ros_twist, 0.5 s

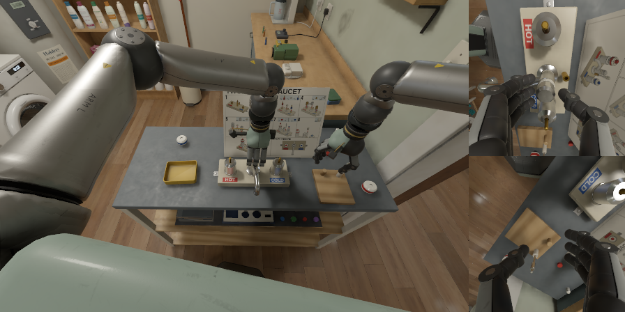R 543 -245 160, -1 0 -100, 56 83 0, 59, tips 0 -39 145, 23 37 146, 0 38 147, -23 37 147. L 546 15 128, -5 0 -100, 99 10 -5, 38, tips 0 28 145, 23 -27 147, 0 -28 147, -23 -27 147. Base. Head 11 53. Camera 129 13 679, 59 12 -80, 19 -98 0

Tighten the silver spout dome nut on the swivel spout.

right_twist: {linear: {x: 0.000, y: 0.000, z: 0.000}, angular: {x: 0.00, y: 0.00, z: 0.00}}
right_gripper: {position: 0.059}
right_thumb: {thumb_x: 0.000, thumb_y: 0.000, thumb_z: 0.000}
right_index: {index_x: 0.000, index_y: 0.000, index_z: 0.000}
right_middle: {middle_x: 0.000, middle_y: 0.000, middle_z: 0.000}
right_ring: {ring_x: 0.000, ring_y: 0.000, ring_z: 0.000}
left_twist: {linear: {x: -0.002, y: 0.004, z: 0.000}, angular: {x: -0.02, y: 0.00, z: 2.07}}
left_gripper: {position: 0.038}
left_thumb: {thumb_x: 0.000, thumb_y: 0.000, thumb_z: 0.000}
left_index: {index_x: 0.000, index_y: 0.000, index_z: 0.000}
left_middle: {middle_x: 0.000, middle_y: 0.000, middle_z: 0.000}
left_ring: {ring_x: 0.000, ring_y: 0.000, ring_z: 0.000}
cmd_vel: {linear: {x: 0.000, y: 0.000}, angular: {z: 0.000}}
head: {pan: 0.00, tilt: 0.00}
